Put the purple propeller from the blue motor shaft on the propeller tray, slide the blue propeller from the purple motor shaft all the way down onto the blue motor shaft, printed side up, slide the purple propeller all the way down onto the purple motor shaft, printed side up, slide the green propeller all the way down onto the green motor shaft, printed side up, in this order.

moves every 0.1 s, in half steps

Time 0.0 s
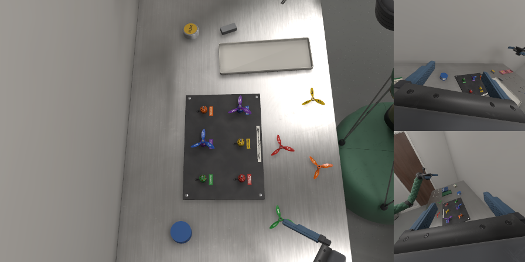C565 R484711461480514403402504521110e599720585 L520723289418517554552486584110e662793248

R504496501 L504496501
L501498504
L494502521499502496500
L483508552499504492500
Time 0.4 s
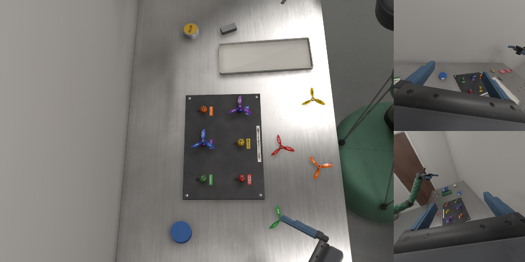C565 R484711461480514403402504521110e599720585 L519724293419519555553485584110e661792248

R502498500 L473514585496504487500
L467520618495506481500
L464530644492506474500
L465538662491504472500
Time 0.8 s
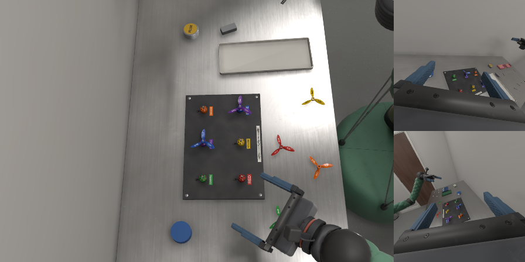C565 R484711461480514403402504521110e599720585 L511730320425534557553480582110e649786251

L470548680487502471500e411438533
L478558685483498471500e408428539
L488566681479496470500e409426545
L498572672476494473500e407424555
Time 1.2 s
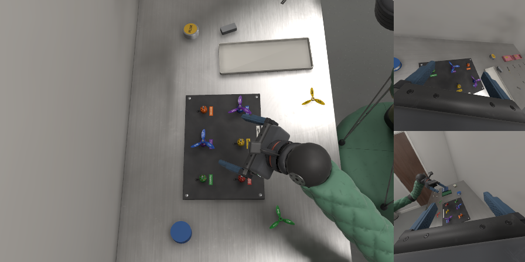C565 R484711461480514403402504521110e599720585 L505744361435557549547480586110e630771260

R504496499 L508576652478490478500e420428553
L515578637477488482500e423426557
L519574613476488486500e433432555
L521566587479488492500e444440553
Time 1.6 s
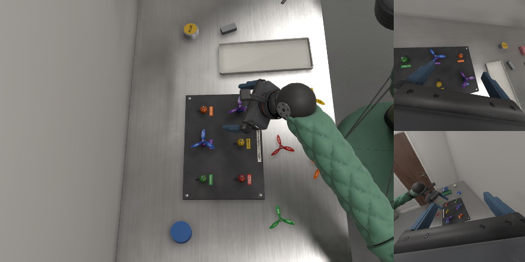C565 R484711461480514403402504521110e599719585 L508762389439573532537491592110e614755271

L520560569481488495500e453446547
L518546548485490495500e462462540
L514530535490494498500e472472532
L509518518494496499500e482486521
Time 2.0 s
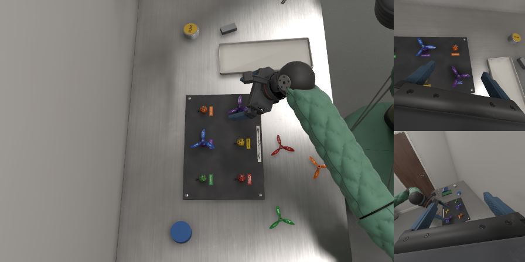C565 R484711461480514403402504521110e599719585 L511772399439576520531499595110e607745278

L505506505e490498512
Le495502505
hold
L504496501
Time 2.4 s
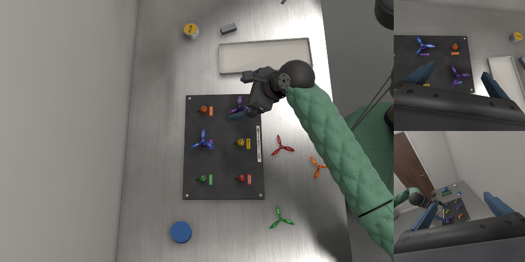C565 R484711461480514403402504521110e599719585 L511772399439577520531500595110e606744279

hold
hold
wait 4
L504494499
hold
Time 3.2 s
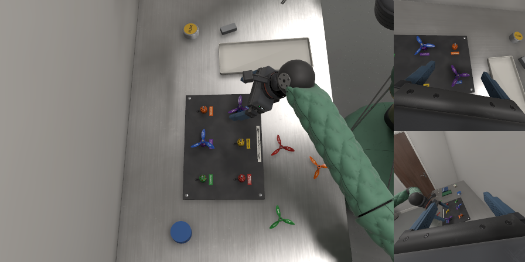C565 R484711461480514403402504521110e599719585 L511772399439577520531500595110e606744279

hold
L506506501500500502460
L506516503500500502460
L506520503500500500460
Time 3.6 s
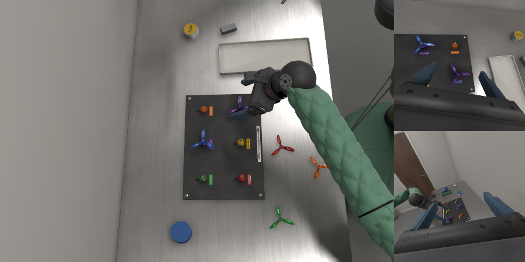C565 R484711461480514403402504521110e599719585 L511774399439576520530500595087e606745279

L506524503500498500460
L506524503500498500460
L506524503500500500476
L504522503500500502500
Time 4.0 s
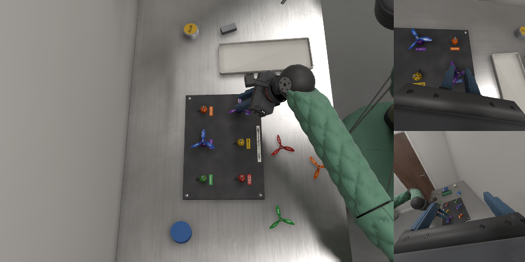C565 R484711461480514403402504521110e599719585 L512780400439577519530500595024e606749279

L504522501
L504518501
L502512498
L502506500
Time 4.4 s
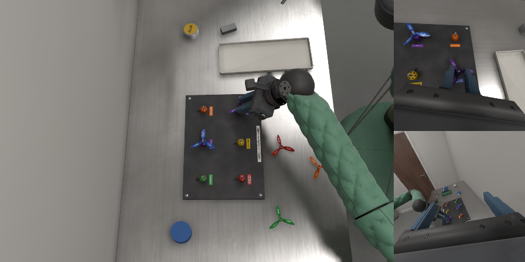C565 R484711461480514403402504521110e599719585 L512784400438576519530500595024e606752279

hold
hold
hold
L504496499500500500494
hold
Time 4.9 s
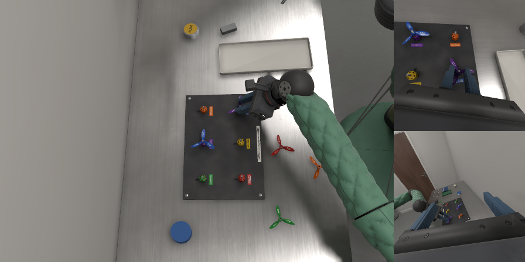C565 R484711461480514403402504521110e599719585 L512785400438576519530500596018e606752279

L502496500500500500494
hold
L502498500500500500496
hold
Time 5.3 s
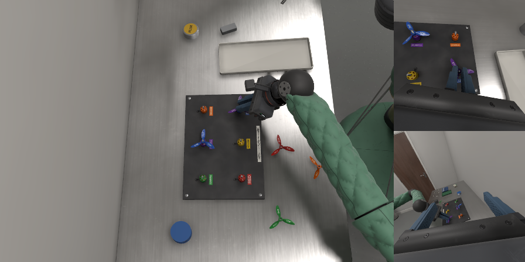C565 R484711461480514403402504521110e599719585 L512785400438576519530500596010e606752279

hold
hold
L504496501500500500497
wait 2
L504490501
L504484501
L502480500
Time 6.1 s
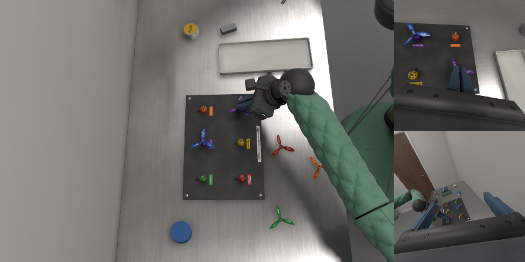C565 R484711461480514403402504521110e599719585 L512784400439577519530500596005e606751279

L502474500500500502497e495486505
L502464500502500502500e495480505
L504466503
L503478507
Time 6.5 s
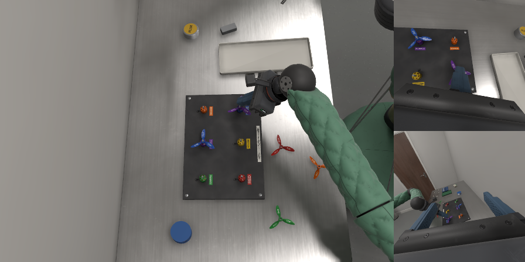C565 R484711461480514403402504521110e599719585 L512778400438576519530500596000e606748279

L503490507
hold
hold
hold
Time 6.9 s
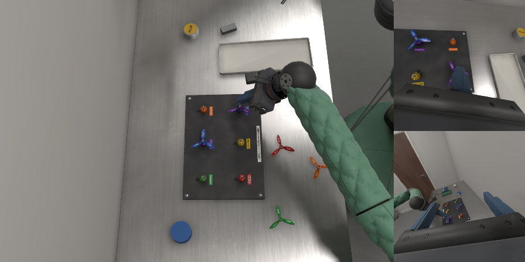C565 R484711461480514403402504521110e599719585 L512778401438576519530500596000e605747280

L504496501500500500532
hold
hold
hold
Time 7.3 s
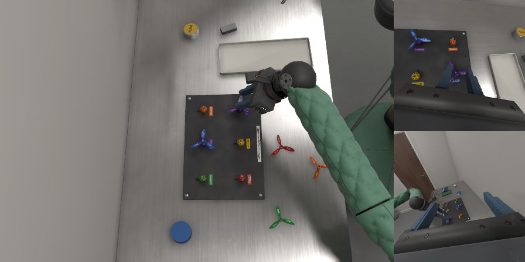C565 R484711461480514403402504521110e599719585 L512777401439577519530500596032e605747280

hold
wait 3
L501506496500504500494
L499516492500508500500
L499524494500510500500
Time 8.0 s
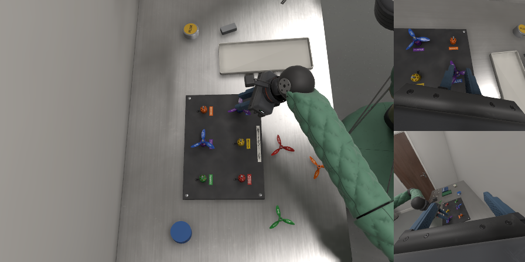C565 R484711461480514403402504521110e599719585 L512780400439577521533500594026e606749279

L501526496500510500497
L502522498500508500500
L502516500
hold
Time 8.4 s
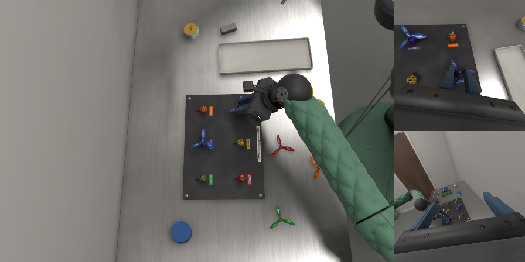C565 R484711461480514403402504521110e599719585 L512785400441577524537500593023e607753278

L504500501
L504496501
hold
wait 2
L502496500500500502494
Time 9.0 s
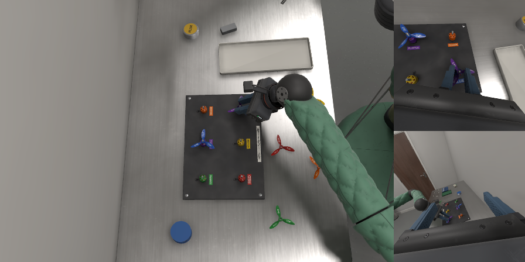C565 R484711461480514403402504521110e599719585 L512785400441577524537500593023e607753278

hold
L502498498500500500494
hold
L502498500500500500496
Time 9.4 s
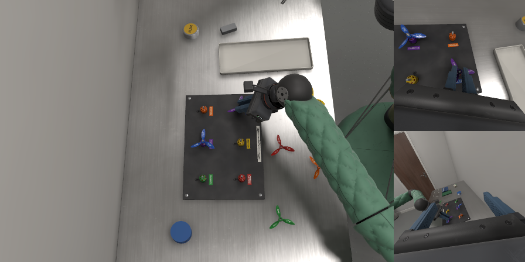C565 R484711461480514403402504521110e599719585 L512785400440577524537500593013e607753278

hold
L502498498500500500497
hold
L502498498500500500497
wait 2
L502492500
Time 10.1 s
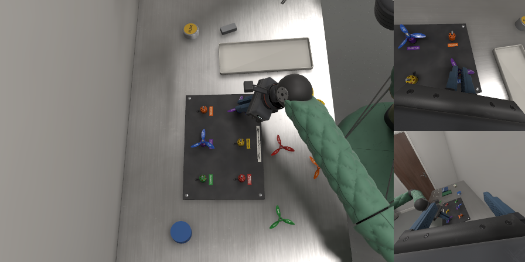C565 R484711461480514403402504521110e599719585 L512785400440577524538500593010e607753278

L502486500
L502478498
L502476498
L502472498
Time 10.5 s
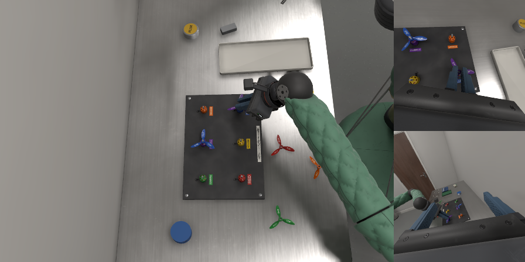C565 R484711461480514403402504521110e599719585 L512782400441577524538500593010e607751278

L504472503
L505472519
L510474538
L514480561e463482546
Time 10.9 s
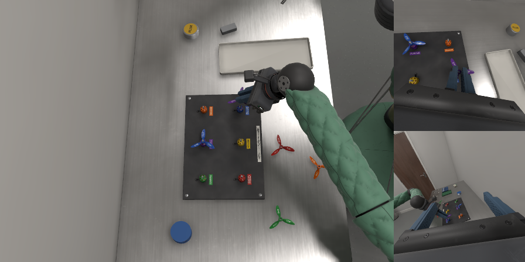C565 R484711461480514403402504521110e599719585 L512776404441577524538500593010e605748281

L516488580e455486559
L519494591e452490567
L520496593
L520498593
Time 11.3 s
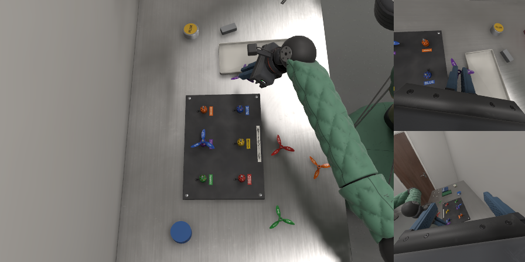C565 R484711461480514403402504521110e599719585 L516775423441577524538500593010e595744294

L520500593
L519504587
L517508576
L513516555
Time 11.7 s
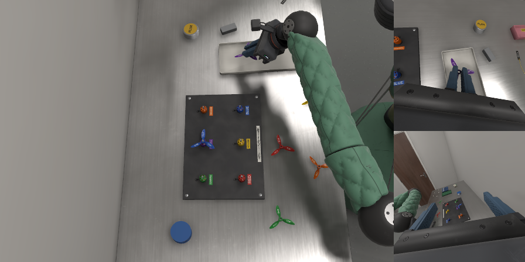C565 R484711461480514403402504521110e599719585 L519777442441577524538500593010e587744308

L509520532
L507512516
hold
hold
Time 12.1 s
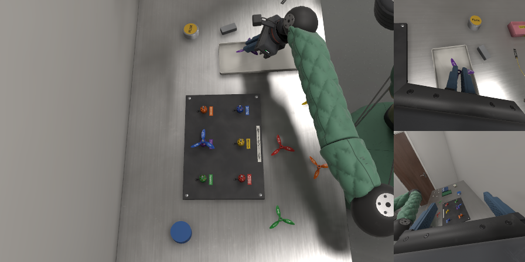C565 R484711461480514403402504521110e599719585 L520780447441577524538500593010e585746312

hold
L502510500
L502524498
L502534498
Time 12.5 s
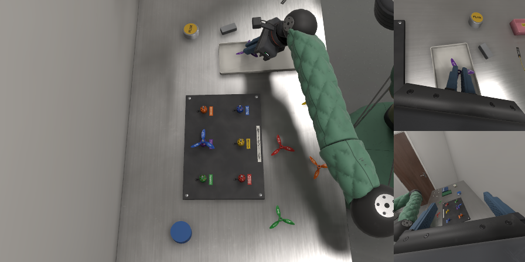C565 R484711461480514403402504521110e599719585 L520784447440577524538500593010e585747312

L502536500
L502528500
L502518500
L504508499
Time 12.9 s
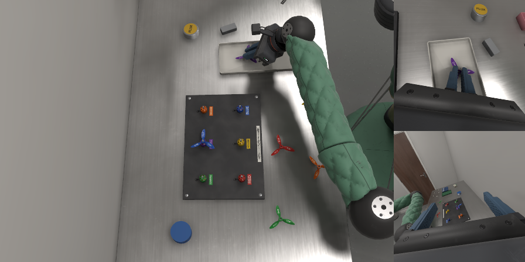C565 R484711461480514403402504521110e599719585 L520790447440577524538500593010e586751312

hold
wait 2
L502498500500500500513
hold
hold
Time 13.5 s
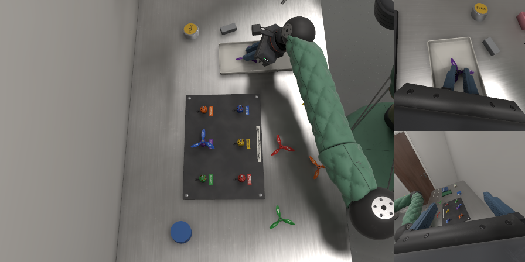C565 R484711461480514403402504521110e599719585 L520790447441577524538500593023e586752312

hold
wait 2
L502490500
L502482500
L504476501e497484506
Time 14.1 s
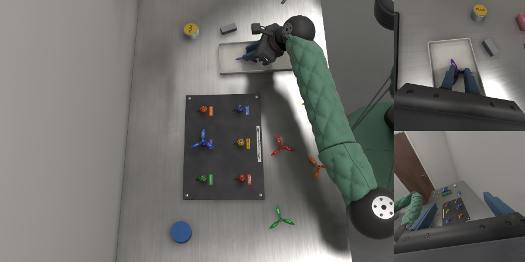C565 R484711461480514403402504521110e599719585 L520789447441577524538500593023e586751312

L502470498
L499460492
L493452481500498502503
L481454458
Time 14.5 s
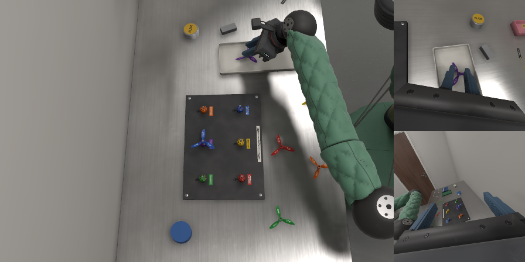C565 R484711461480514403402504521110e599719585 L519781445440576524537500593023e586746310

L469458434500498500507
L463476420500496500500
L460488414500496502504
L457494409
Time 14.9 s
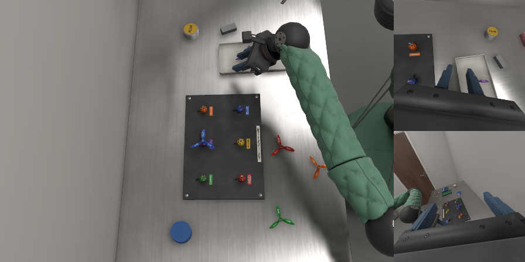C565 R484711461480514403402504521110e599719585 L511776428439576522535500594034e592745299

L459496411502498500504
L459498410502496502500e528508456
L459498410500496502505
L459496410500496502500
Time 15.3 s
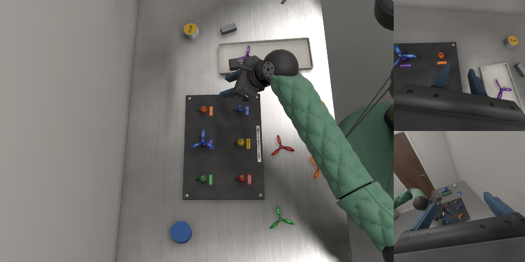C565 R484711461480514403402504521110e599719585 L501776408438576521533500594043e599746288

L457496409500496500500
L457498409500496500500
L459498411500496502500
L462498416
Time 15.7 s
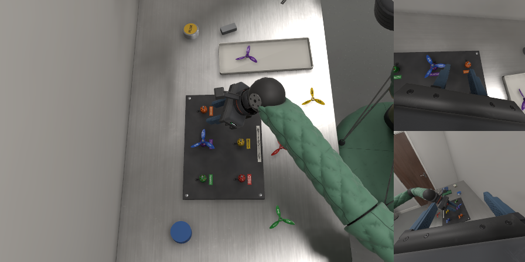C565 R484711461480514403402504521110e599719585 L491776388437575520530500595043e605748280

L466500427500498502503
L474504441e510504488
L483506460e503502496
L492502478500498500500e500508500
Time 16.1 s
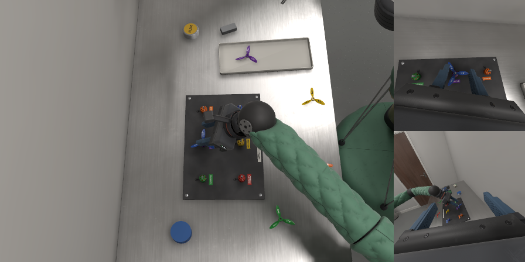C565 R484711461480514403402504521110e599720585 L485777375437575519529500596046e609749276

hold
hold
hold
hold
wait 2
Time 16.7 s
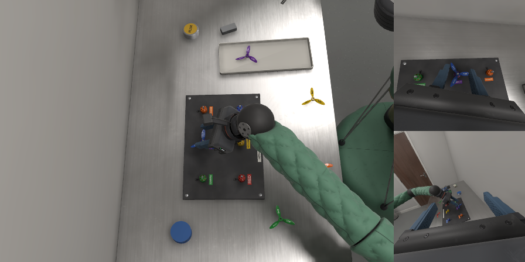C565 R484711461480514403402504521110e599720585 L484777375437575519529500596046e609749276

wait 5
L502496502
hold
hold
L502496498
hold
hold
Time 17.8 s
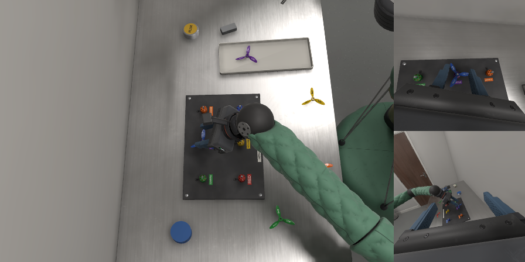C565 R484711461480514403402504521110e599720585 L484777375437575519529500596046e609749276

hold
hold
L504506501500500500494
L506518501
L506524501
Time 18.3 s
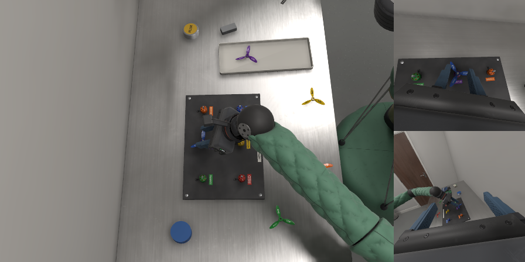C565 R484711461480514403402504521110e599720585 L485780375437575519529500596040e609750276

L504524501500502500494
L502520500
L502516498500500500494
hold
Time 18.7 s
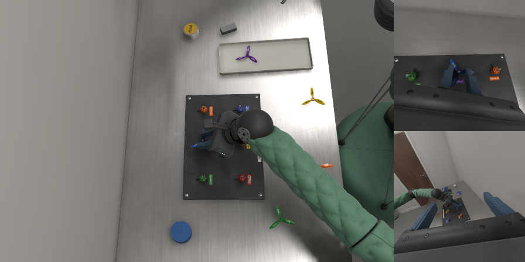C565 R484711461480514403402504521110e599720585 L485785375437575519529500596028e609754276

L504500501500500502495
hold
hold
L502496500500500500494
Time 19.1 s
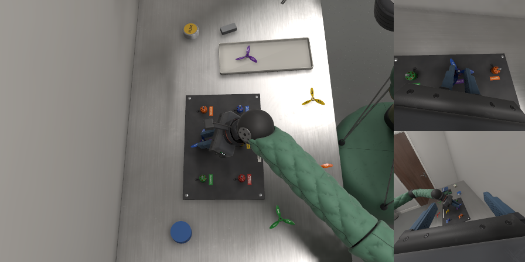C565 R484711461480514403402504521110e599720585 L485785375437575519529500596017e609754276

hold
L502496498500500500494
hold
L502498500500500500497
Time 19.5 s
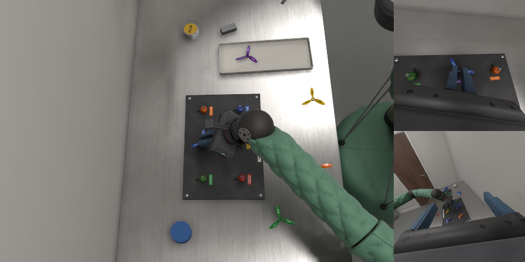C565 R484711461480514403402504521110e599720585 L485785375437575519529500596010e609754276

hold
L502498500500500500497
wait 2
L502492500
L502486500
L502476500
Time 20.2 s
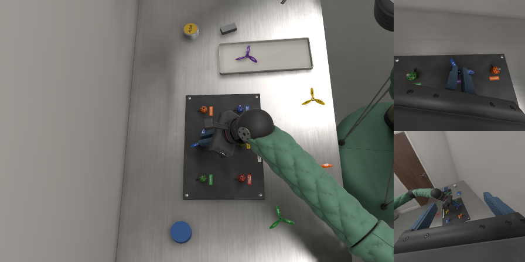C565 R484711461480514403402504521110e599720585 L485784375437575519529500596010e609753276

L502472500
L502472500
L506472503
L517470519
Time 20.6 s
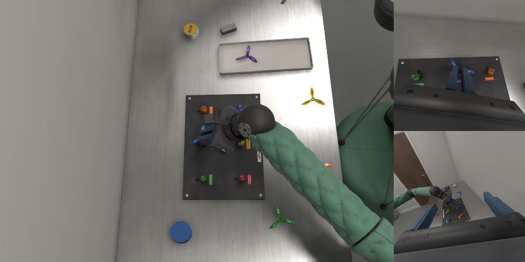C565 R484711461480514403402504521110e599720585 L485778376437575519529500596010e609751276

L530472538
L546480559
L559488577e480492523
L566494587e477492526
